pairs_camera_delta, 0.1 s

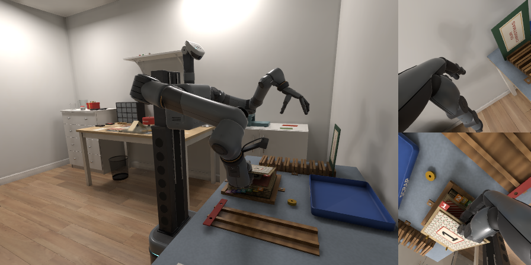R 165 132 678, 46 6 89, -6 100 -3, 0, tips 17 38 123, 24 53 125, 6 53 124, -14 43 57. L 507 -111 1096, 3 98 19, -89 -6 46, 96, tips 17 13 122, 29 -106 123, 6 -107 125, -18 -107 121. Base. Camera 348, -3 -98 -19

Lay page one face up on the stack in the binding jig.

R: position x=+0 y=+0 z=+0 rotation rx=-0.9 ry=+0.0 rz=+0.4 thumb thumb_x=+3 thumb_y=+19 thumb_z=-7 index index_x=-1 index_y=-11 index_z=-5 middle middle_x=+0 middle_y=-7 middle_z=-4 ring ring_x=+0 ring_y=+0 ring_z=+0 | L: position x=+0 y=+0 z=+0 | base forward=+0 left=+0 turn_left=+0.0
